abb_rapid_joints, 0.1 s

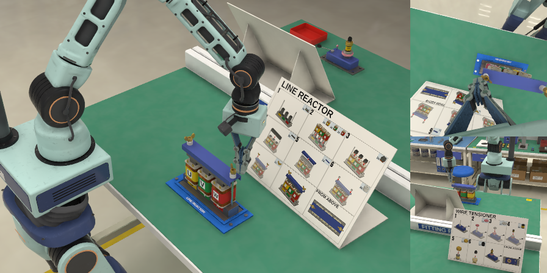R joints 10 30 -39 112 26 47 90, 367 -294 187, 0 0 -100, -46 89 0, 0. Torso joints 410. Base. Camera -453 -1120 1165, 51 61 -61, 77 -64 0
MoveAbsJ [9.6,30.1,-39.2,111.6,25.5,47.4,90.1], vmax, fine, tool0;
g_MoveTo 0.0;
Set_torso [409.7];
Set_base [0.0,0.0,0.0];

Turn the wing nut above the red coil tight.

MoveAbsJ [11.4,27.5,-38.1,115.0,23.1,45.3,81.6], vmax, fine, tool0;
g_MoveTo 0.3;
Set_base [-0.1,-0.1,0.0];
